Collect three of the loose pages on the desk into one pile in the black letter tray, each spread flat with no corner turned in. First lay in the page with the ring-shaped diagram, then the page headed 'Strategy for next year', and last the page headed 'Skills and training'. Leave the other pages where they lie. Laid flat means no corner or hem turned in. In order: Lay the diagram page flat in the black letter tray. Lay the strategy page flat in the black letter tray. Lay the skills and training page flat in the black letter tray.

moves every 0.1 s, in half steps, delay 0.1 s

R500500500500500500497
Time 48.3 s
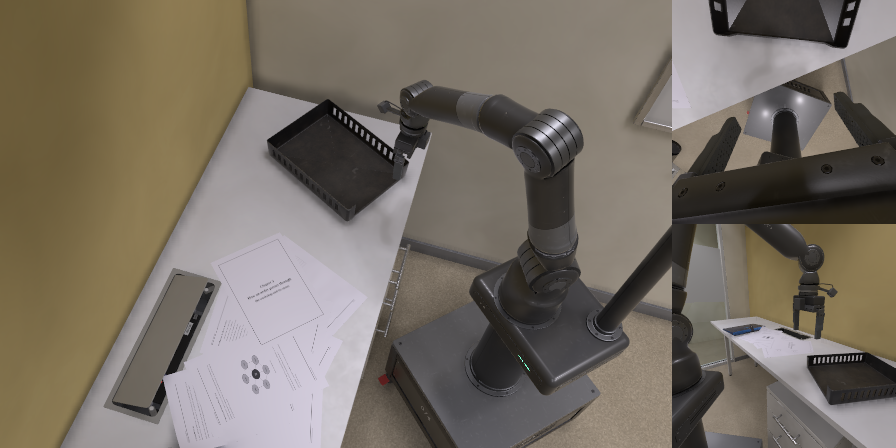C556 R561844528500600501542499591110e609736455

R489500494499496503500
R470502487499492507491
R445504478498486512500
R423508468496480517492
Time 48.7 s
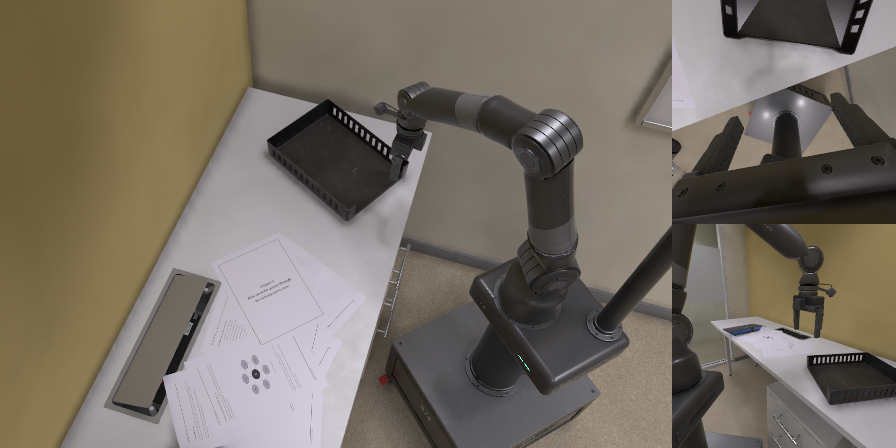C556 R556845526497600500538501592101e609736455

R409508456496474521500
R401508451497472523493
R399508448497472523500
R397508444496474526492
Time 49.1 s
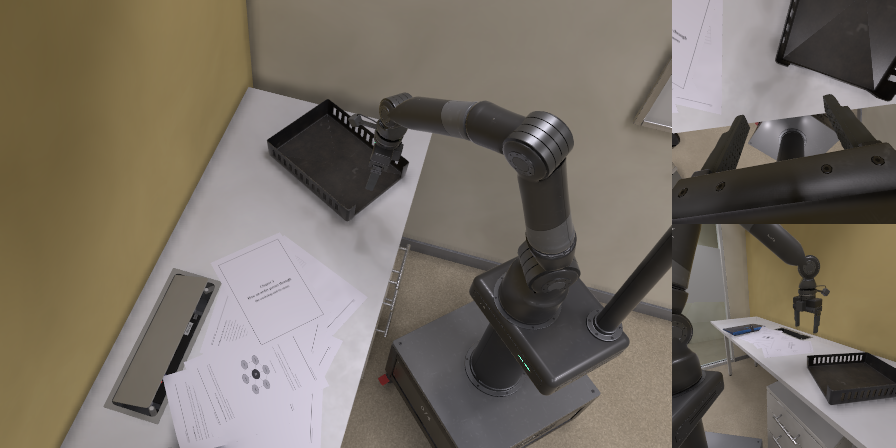C556 R537847517483598495519508598088e605738454

R400506439496474526500
R401506438498474525493
R402506435498474527500
R404504433498476527492
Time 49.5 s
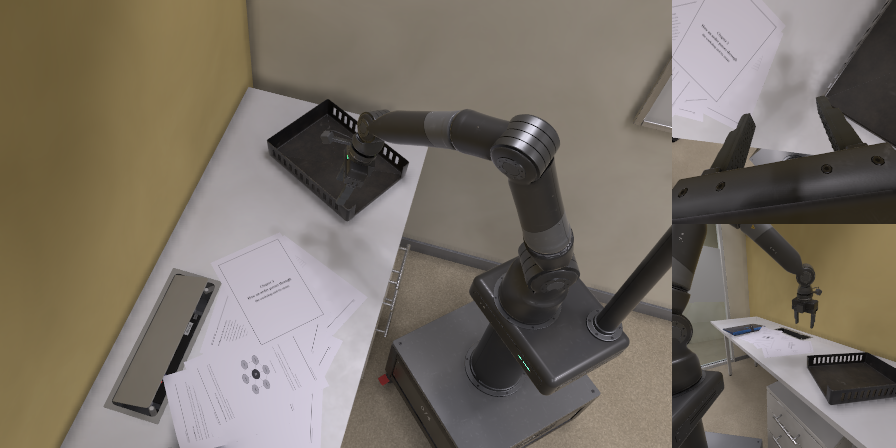C556 R516849503467594488498512599073e600740454

R407506431498478527500
R410506428498478527492
R411506425500480526500
R414506422500480526491
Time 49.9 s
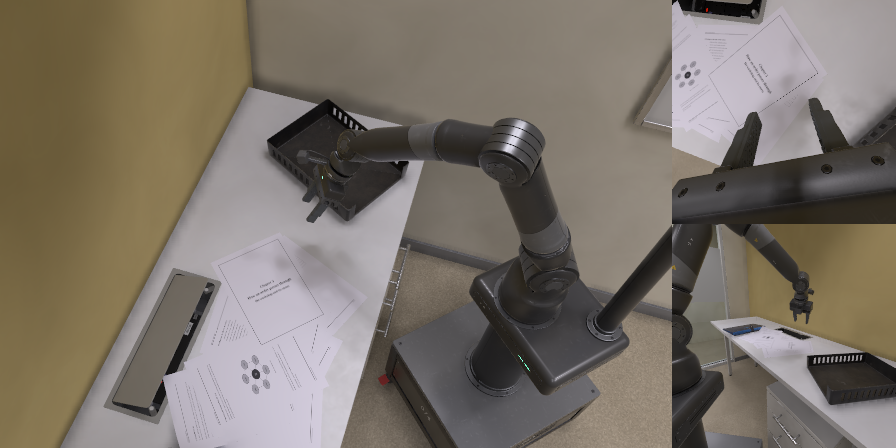C556 R496850488453586480479511597057e594742454

R416506421500482526500
R420508419500484526490
R422510416500486526500
R426512414500488526489
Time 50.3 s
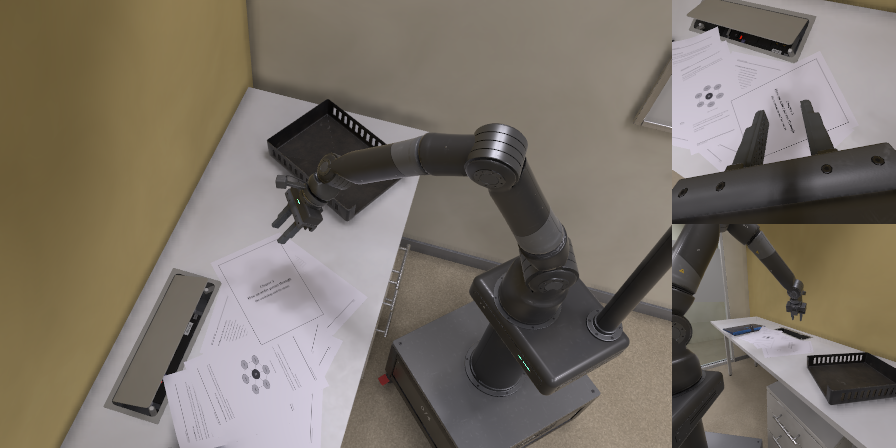C556 R479852471441576473466506594038e588746454

R430512413502490525500
R433516411501490523500
R438520407501492522500
R444524405502496519500
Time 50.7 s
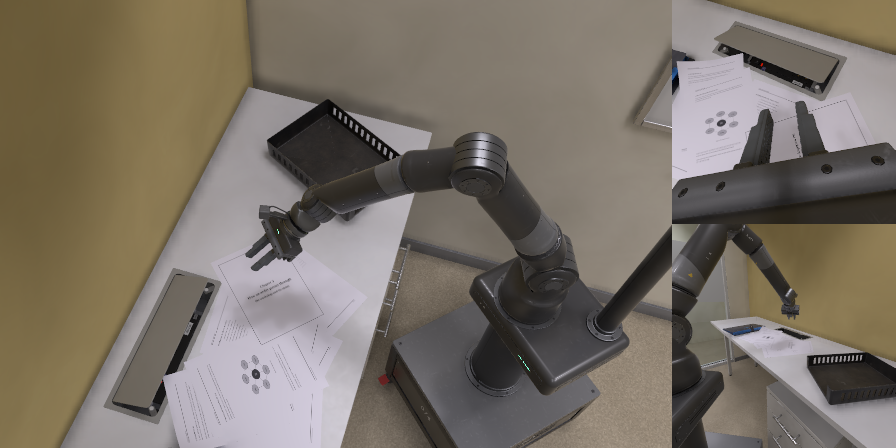C556 R464855452431565469458499591028e580750452

R454528402502498514500
R461534404500498511500
R468538401499498509500
R477542401
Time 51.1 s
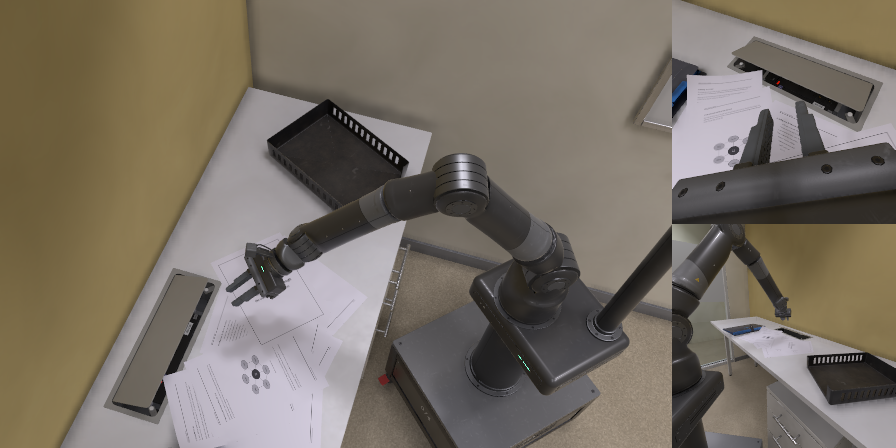C556 R454863428425558468456494590028e570759442

R485542400500500500500
R494546400498500496500
R504544403497498493500
R511542410496496491500
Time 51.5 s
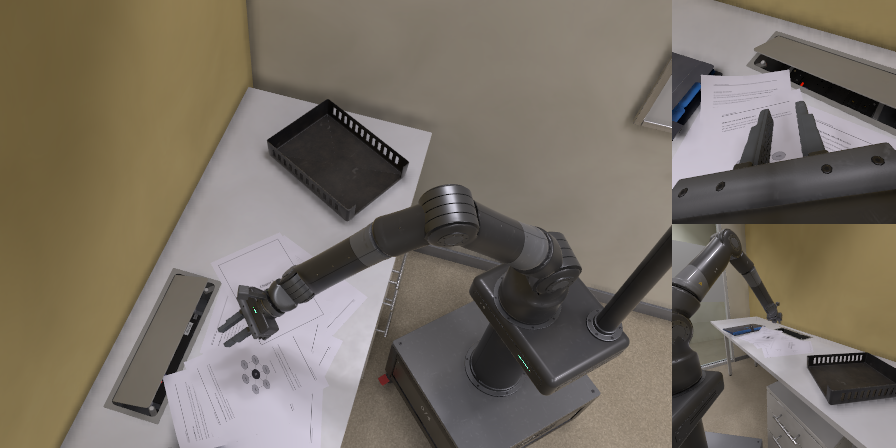C556 R452872409426558467456495590028e566764432

R511532425497496493500
R510524443497498493500
R507512466
hold
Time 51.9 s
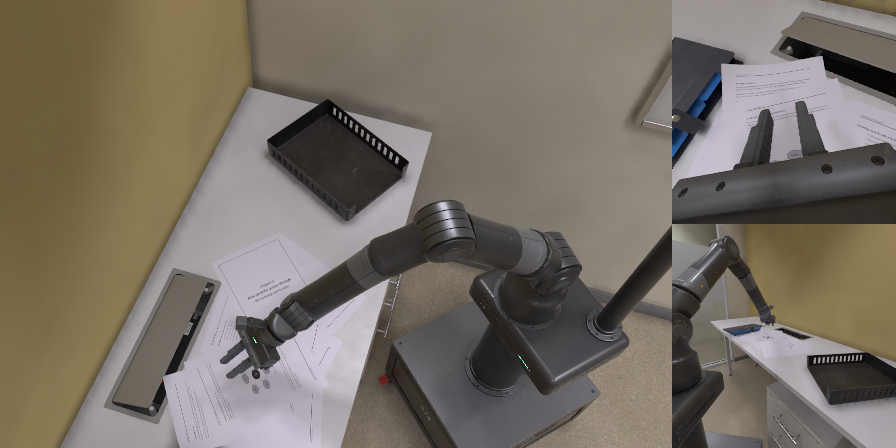C556 R455878395430562464454500589028e564768425

hold
hold
hold
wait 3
R491510495
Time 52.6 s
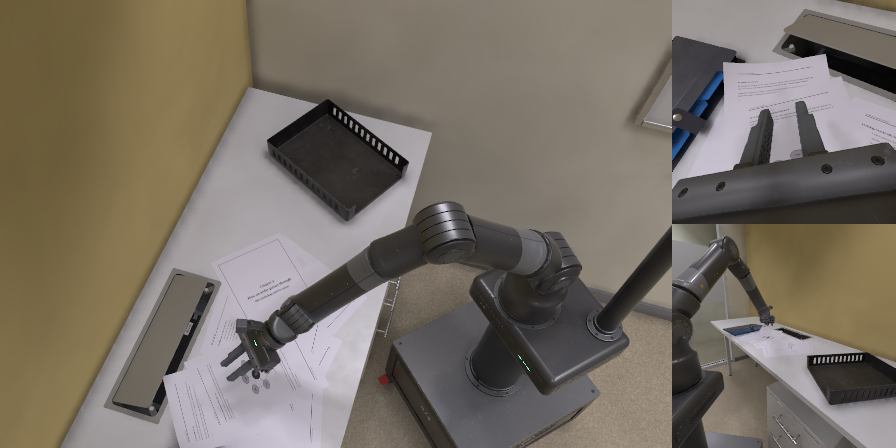C556 R455878394430562464454500589028e564768425

R480522489
R468536481
R460542478
R456550473
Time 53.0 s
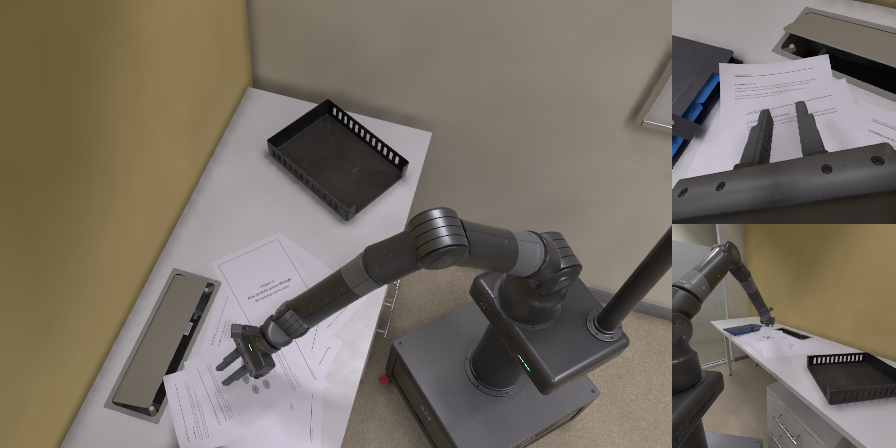C556 R451883392430562464454500589028e561773423

R456550473
R462542477
R471532484
R481524491
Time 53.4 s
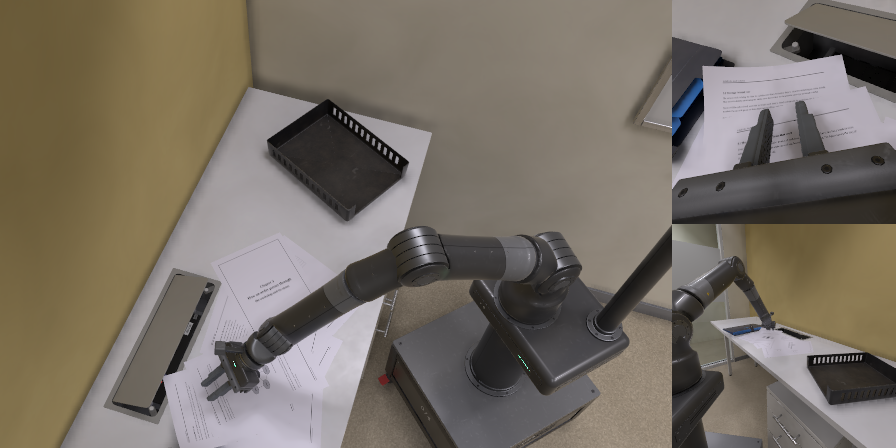C556 R442893387430562464454500589028e553785421

R489520494
R492518497
R495514498
R497510499
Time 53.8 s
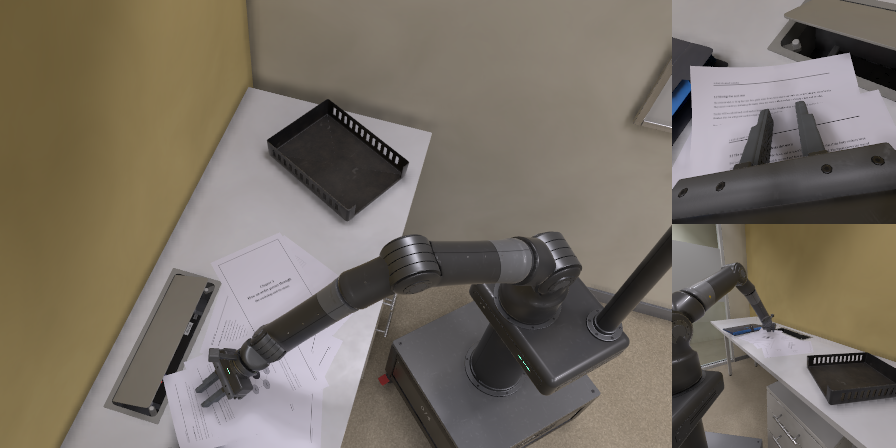C556 R439898385430562464454500589028e551791420

hold
hold
R503508501
R503510501502500499490
R500508500502500499490
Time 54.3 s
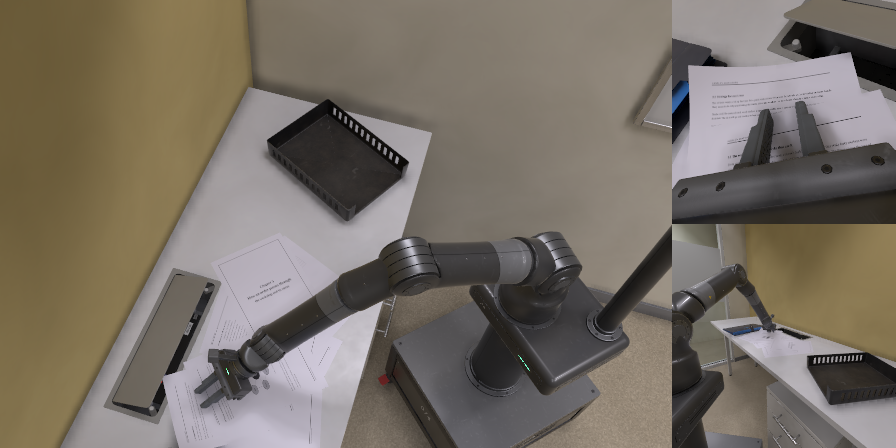C556 R438898385430561464454500589028e550791419

R503508501501500497490
R501508502501500497490
R502508504502500499491
R501508502502500499491
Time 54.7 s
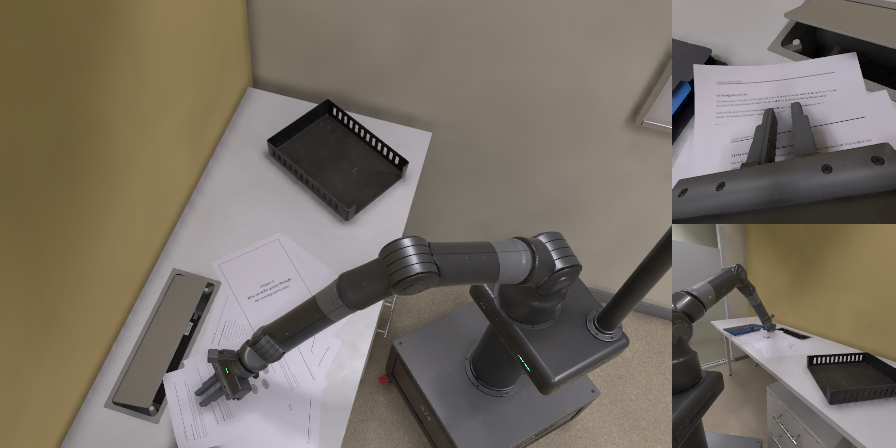C556 R438898385430561463454500589018e550791420

R501508502502500499491
hold
R503508501502500499494
R503508503501500497495
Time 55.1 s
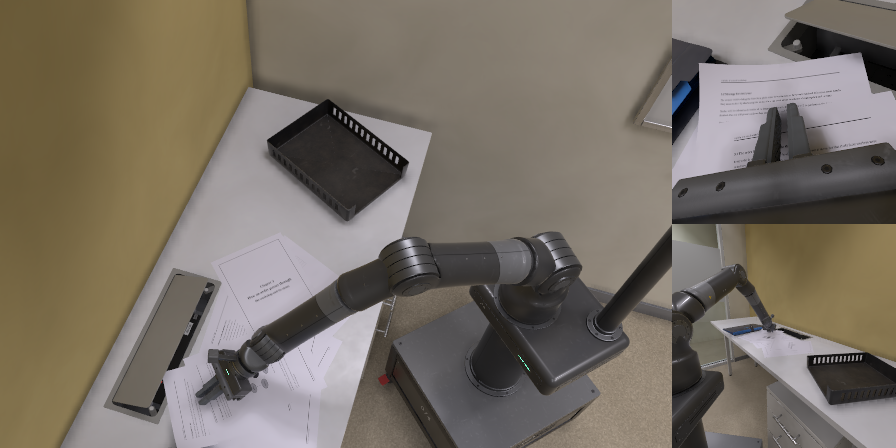C556 R438898385430561463454500589010e550792419

R502508504501500497495
hold
hold
R502498499
R503490501
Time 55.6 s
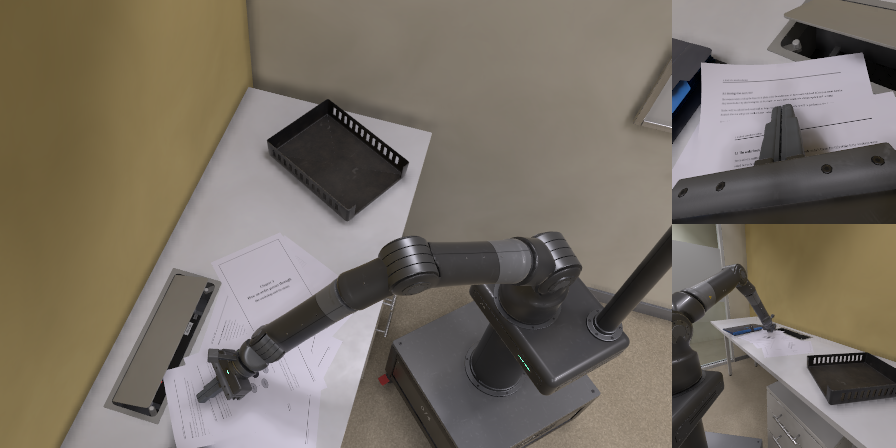C556 R438898385430561463454500589000e550791420

R500484500
R500484500502500499532
R502488499
hold
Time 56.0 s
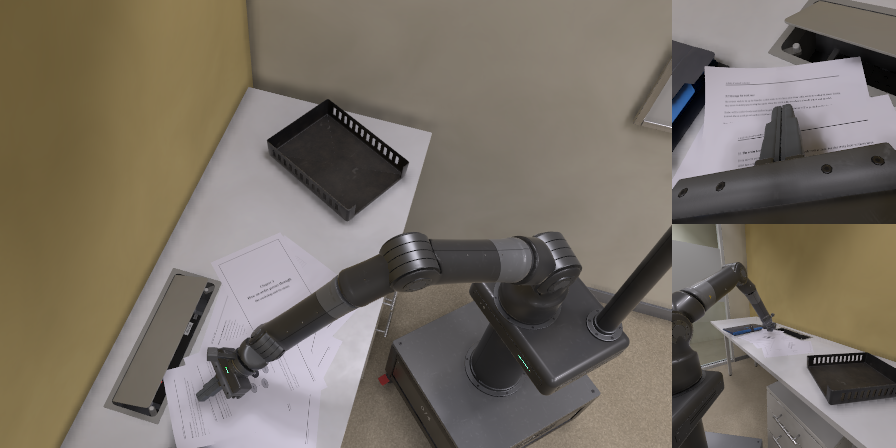C556 R438896385430562464454500589000e551790421

hold
hold
hold
hold
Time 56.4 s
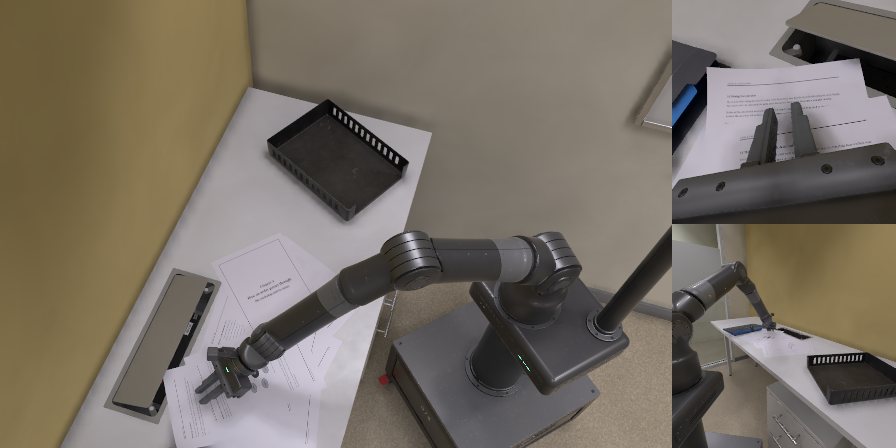C556 R439895385430562464454500589027e551789421

hold
R498500501
R496502506498504501500
R493506514497506499500
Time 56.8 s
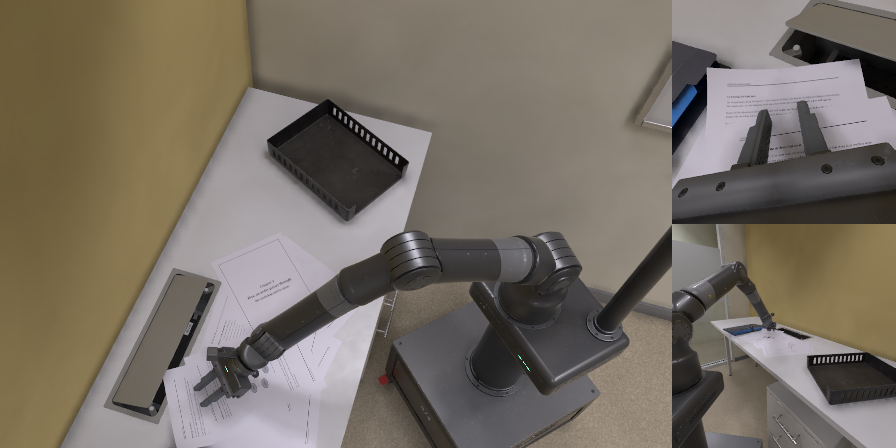C556 R438895385430562464454500589032e551789421

R494510511497506499500
R492512508
R495516498
R496516502
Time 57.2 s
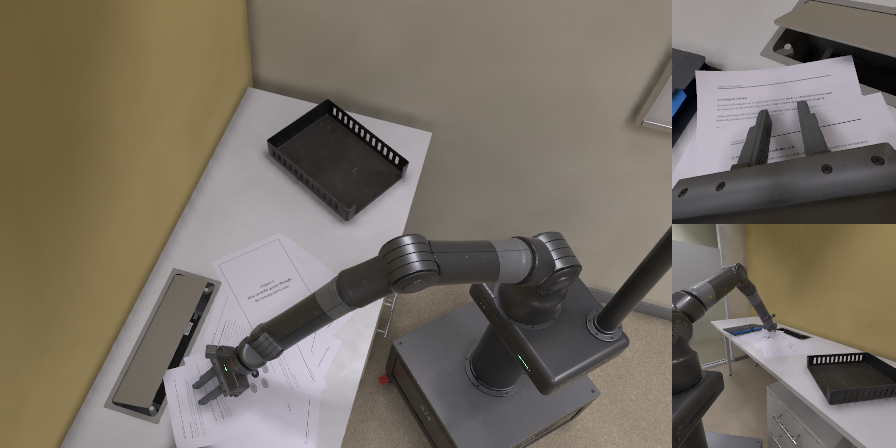C556 R437897387429562466457501590032e550791421

R499510498
R500512500502500499490
R500510500502500499490
R501510502501500497490
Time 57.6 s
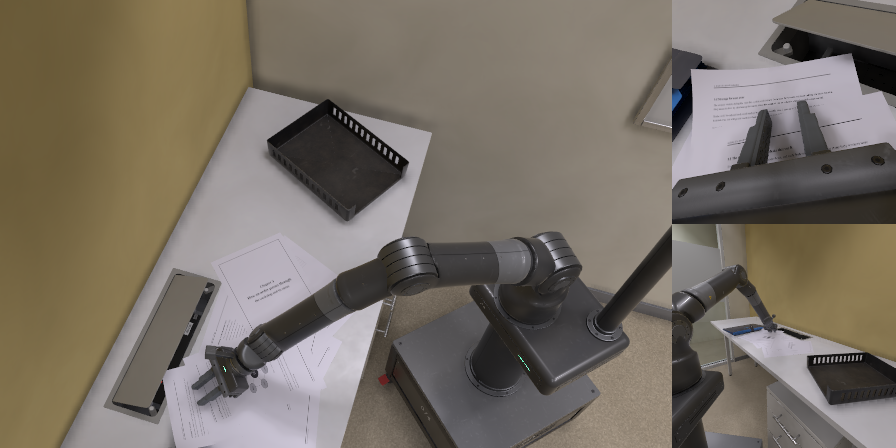C556 R436898387429561466457501590032e550792420

R501510502501500497490
R502510504502500499490
R503510501502500499490
R501510502501502497490
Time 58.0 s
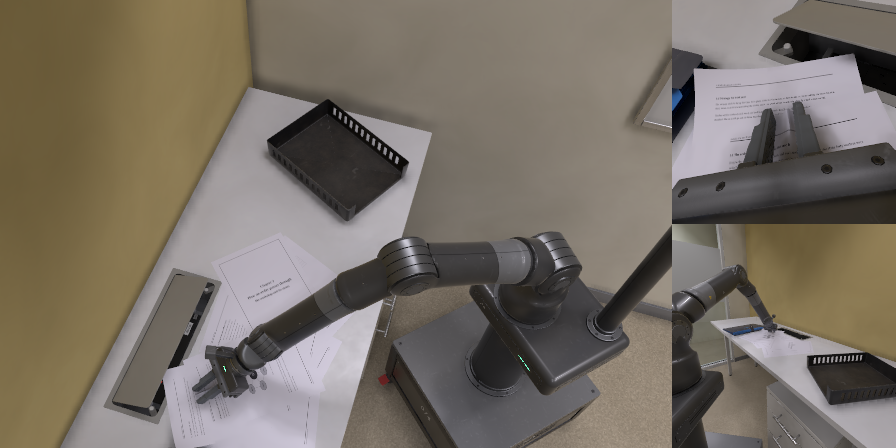C556 R436898387429561465457501590022e550792420

R501510502501502497491
R501510502501500497493
R501510502501500497493
R502510504502500499493
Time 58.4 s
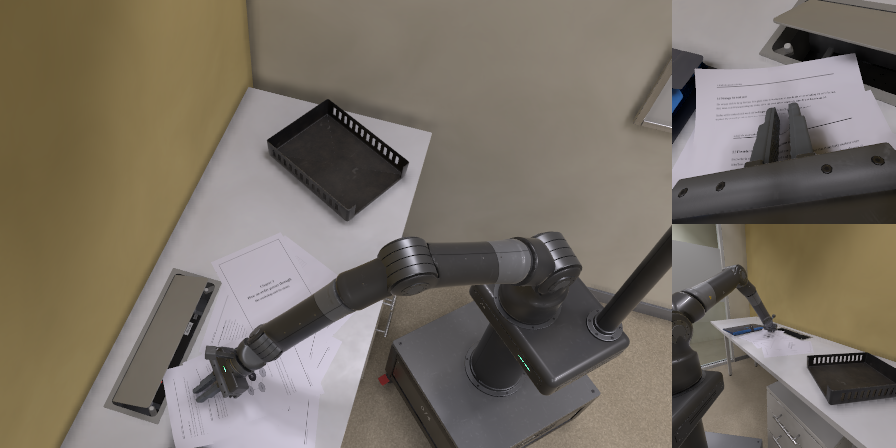C556 R436898387429561465457502590013e550792420

R501510502502500499495
hold
hold
hold
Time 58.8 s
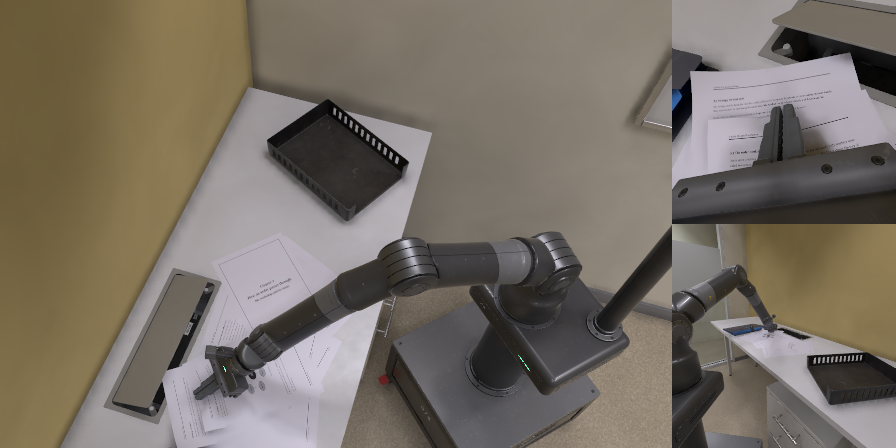C556 R436898387429561465457501590002e550792420

hold
R497490497
R489470496
R481444491
R477432488
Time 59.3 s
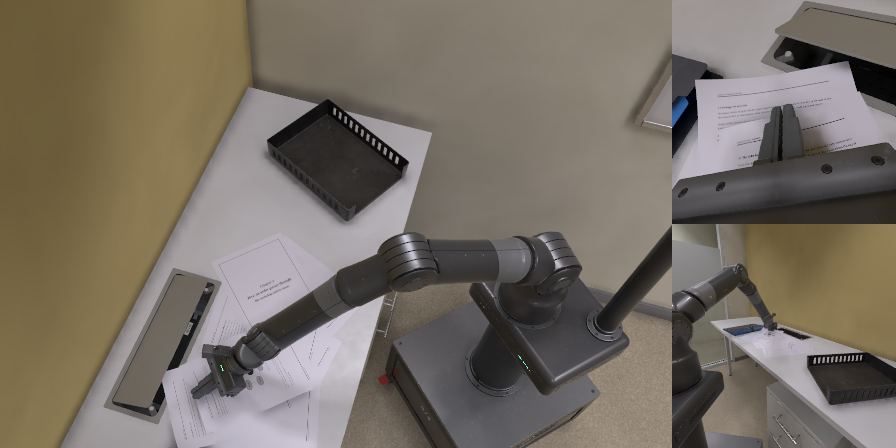C556 R435894386429562466457501590002e550791422

R470418485499500498500
R467406484
R472392490
R482388495500500500500e499490583
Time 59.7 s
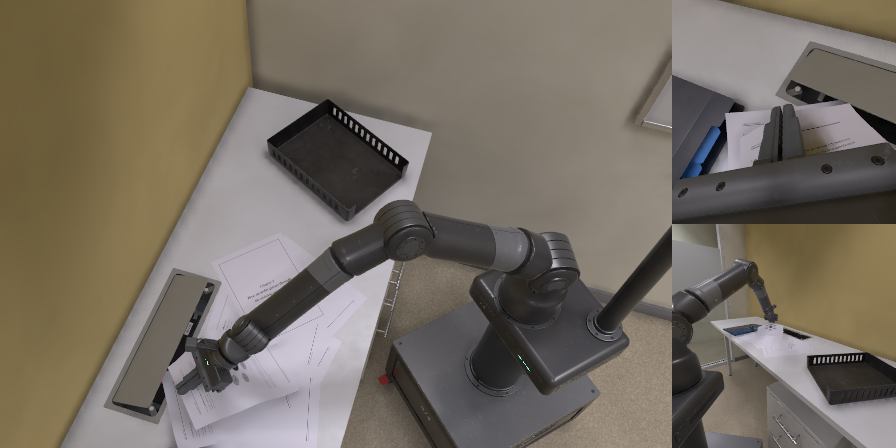C556 R428876383429562466458502591001e548787438

R497388497e512474554
R510390498
R521396517
R529406531500502500500
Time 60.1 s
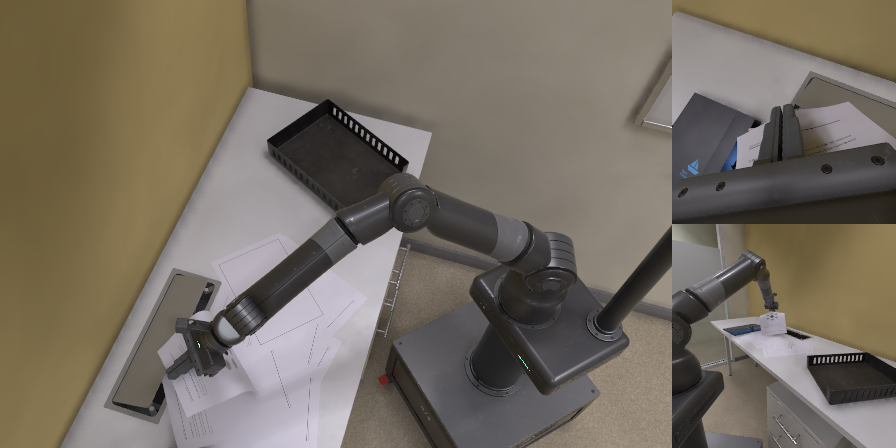C556 R428852383429562466458501591001e550783452

R535426561500510500500
R542450582500518500500
R546472598500520500500
R549482599500520500500
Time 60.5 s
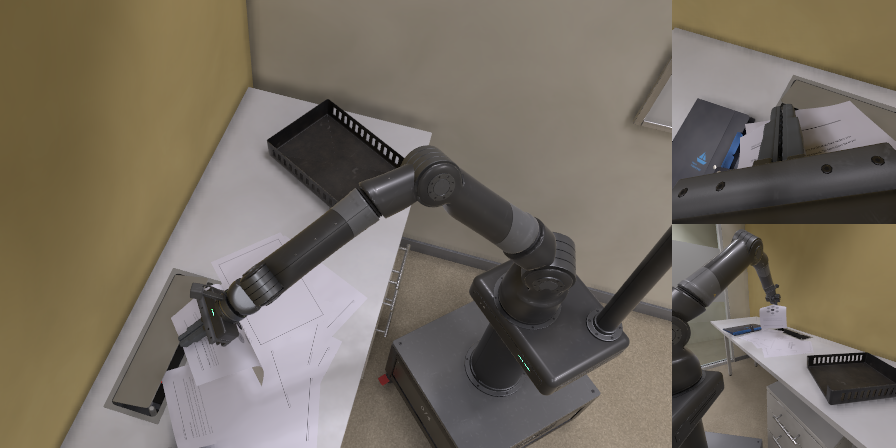C556 R436838397426562473466501594001e561768459

R548486606500522500500
R549486603500520500500
R549488603499520498500
R549488603501520497500
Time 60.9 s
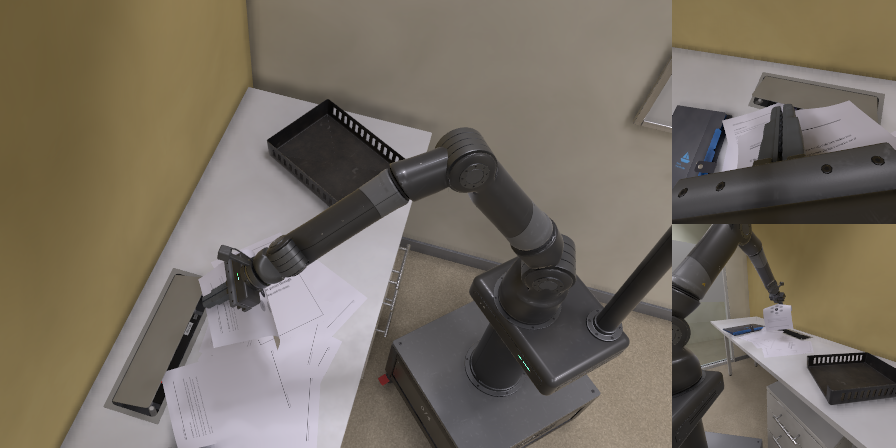C556 R448834422423562485482501598001e578752458

R549488603502520499500
R549490603500520500500
R548490601500520500500
R549490603502522499500
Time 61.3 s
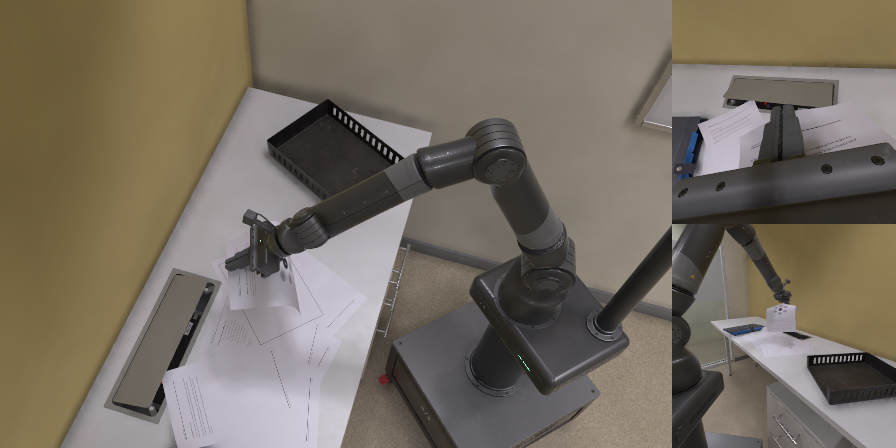C556 R458832445422562496496501600001e590744456

R550490600502522499500
R550490600500520500500
R551492602500520500500
R551494604500520500500
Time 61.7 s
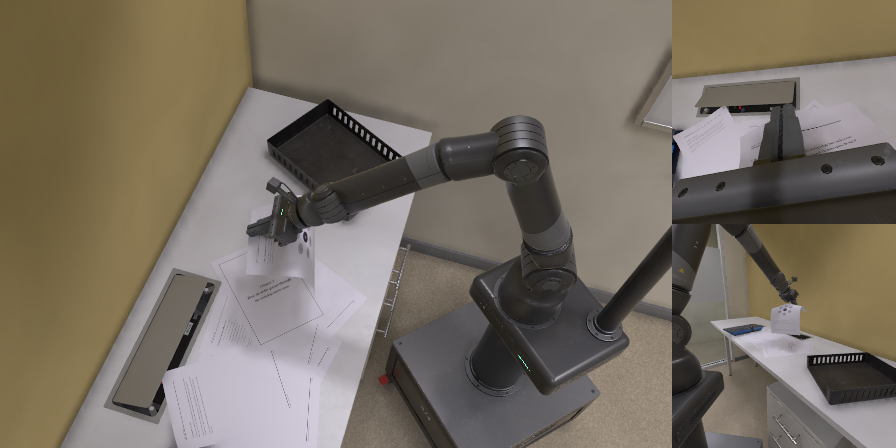C556 R468830467422562508511501599001e599740454

R551494602501520497500
R551494602501520497500
R551492604500522500500
R550494600500520500500
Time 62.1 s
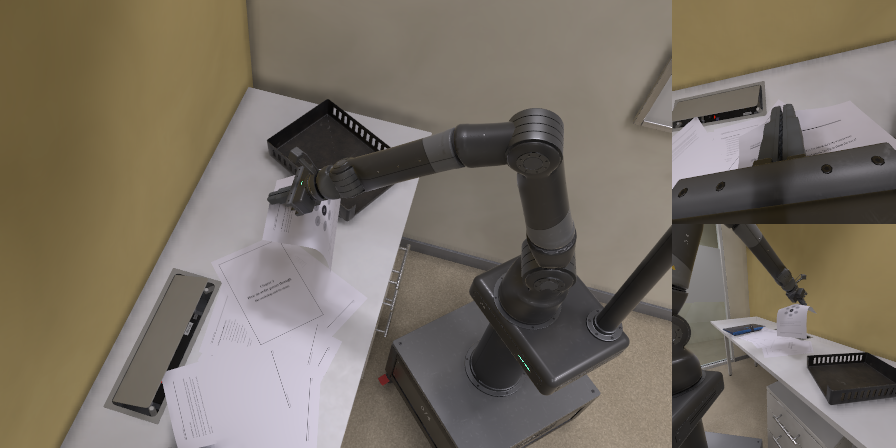C556 R477829486424562518524501597001e604738457

R551494602500520500500
R551496604500520500500
R552498602500520500500
R551496602502522499500
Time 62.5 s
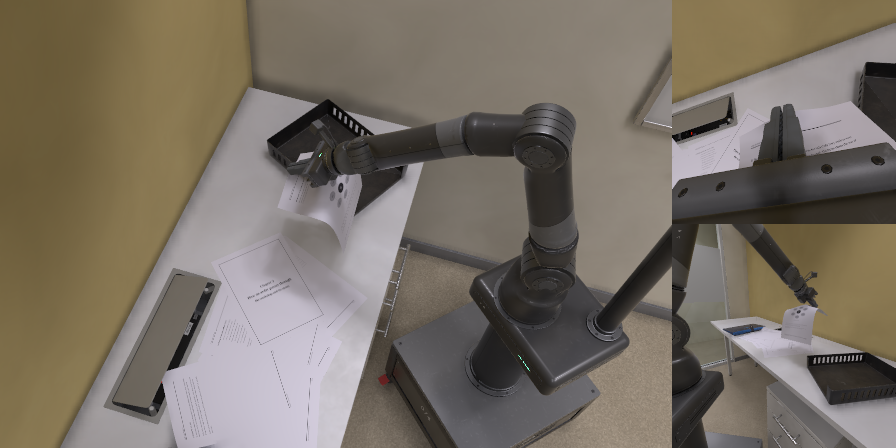C556 R488828508427562529538501592001e609737459

R551496602502522499500
R551496602500520500500e513500531
R553498603499520498500e515500539
R553498603500520500500
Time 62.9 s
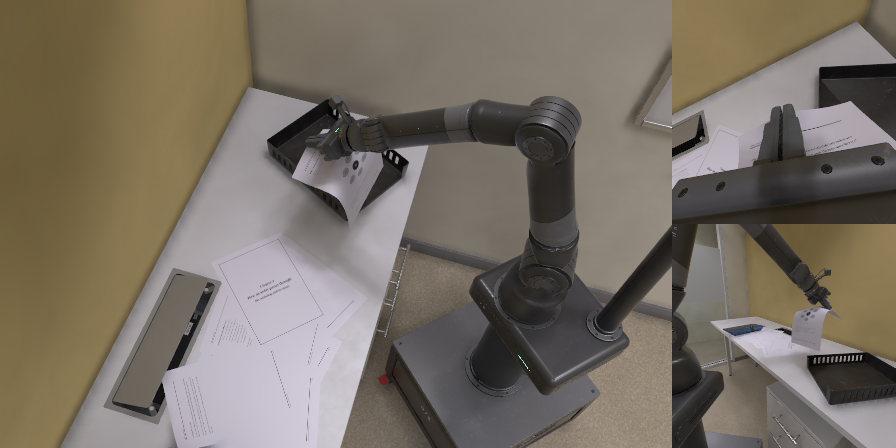C556 R500828533434562542554500584001e612736465

R552498600500520500500
R552498600501520497500
R550498596501520497500
R544496588500518500500
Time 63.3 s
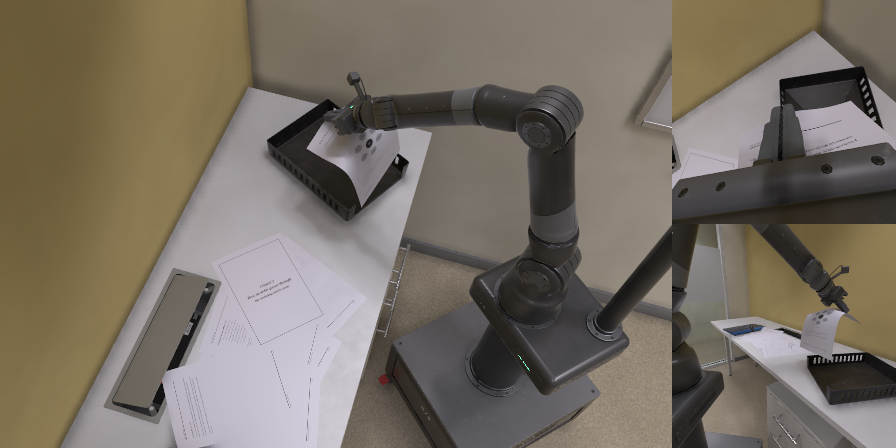C556 R510828552440563550564500577001e613737471

R533498566500514500500
R524498546500508500500
R512498523500504500500
hold
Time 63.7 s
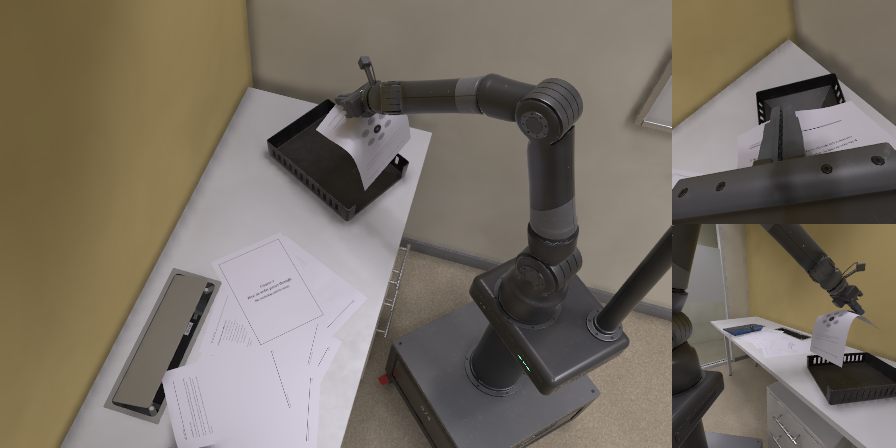C556 R516827565445563555570500571001e614738477

hold
hold
hold
hold
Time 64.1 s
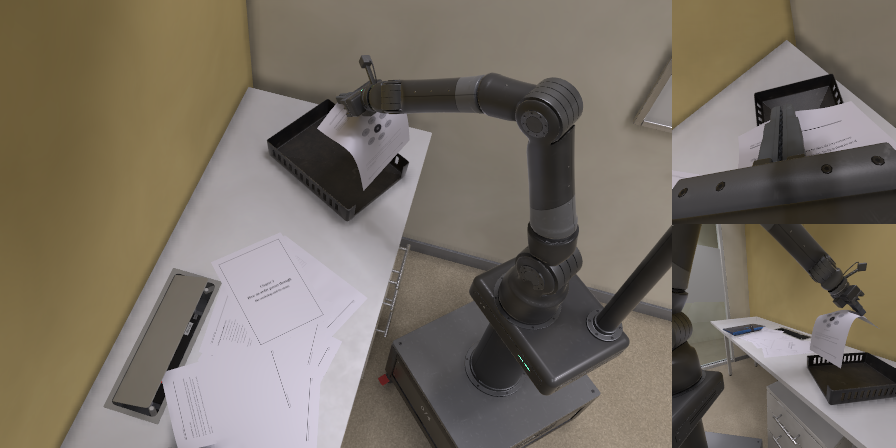C556 R516827565445563555571500571001e614738477

hold
hold
hold
hold
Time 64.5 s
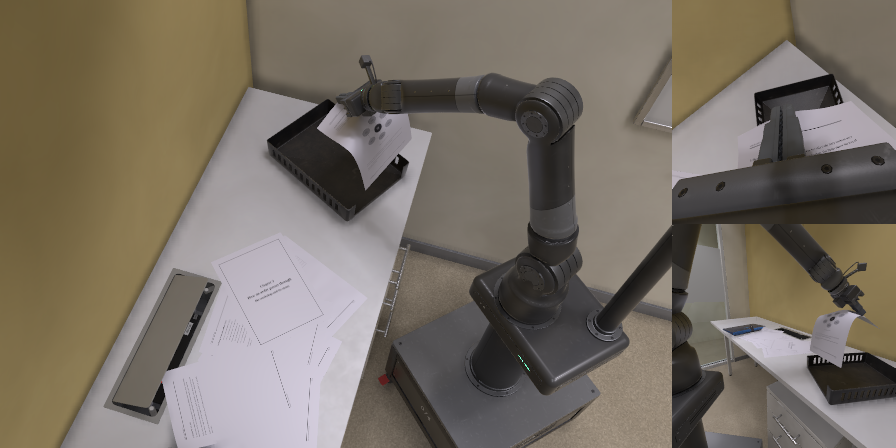C556 R516827565445563555571500571001e614738477

hold
hold
hold
hold
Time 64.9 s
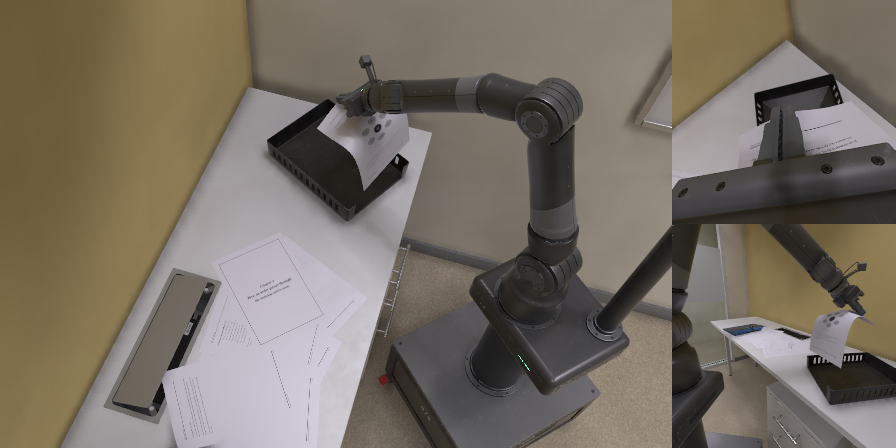C556 R516827565445563555571500571001e614738477

hold
hold
hold
hold
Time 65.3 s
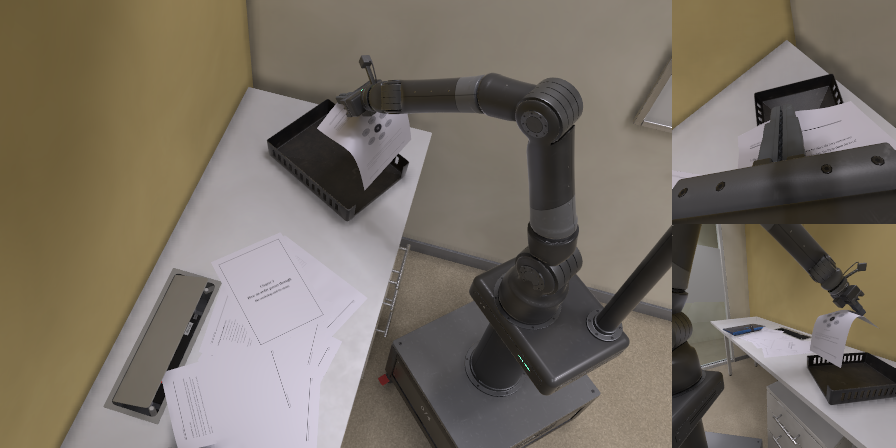C556 R516827565445563555571500571001e614738477

hold
hold
R489514505500504500500
R480530509500508500500
R472538510500510500500
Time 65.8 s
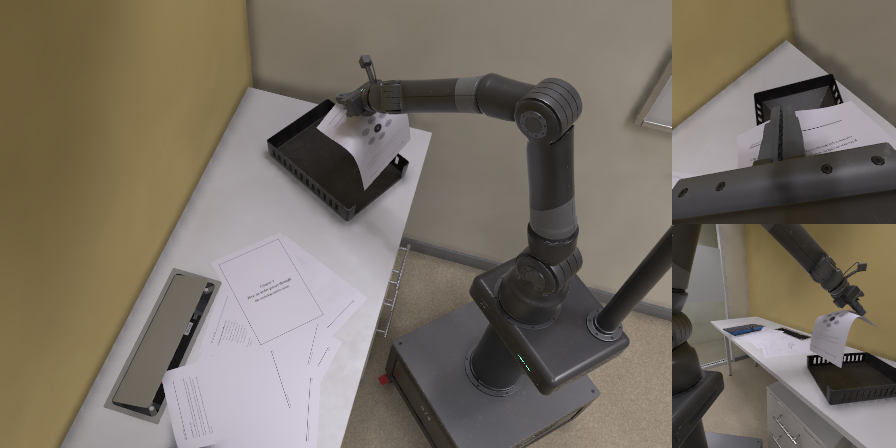C556 R516828566446563556571500570001e612739477

R475534513501512502500
R475534513500512500500
R476542510500510500500
R484560513502510499500
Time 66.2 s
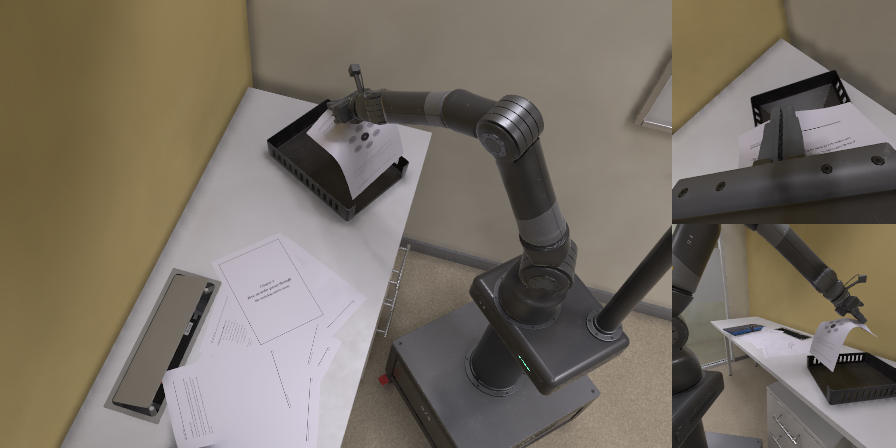C556 R510837567450563559576500565001e595744470

R480574504
R487582510
R486586517
R472578532
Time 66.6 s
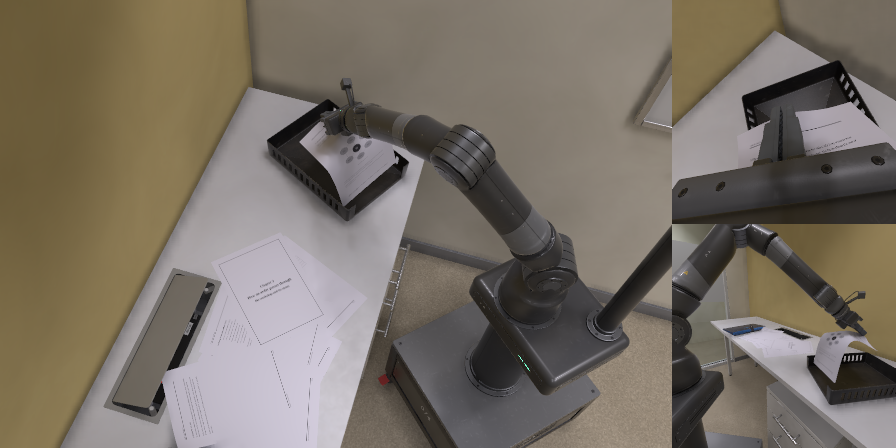C556 R506855570453563562579500561001e567762460

R460566548
R454562555
R455566552
R461570547
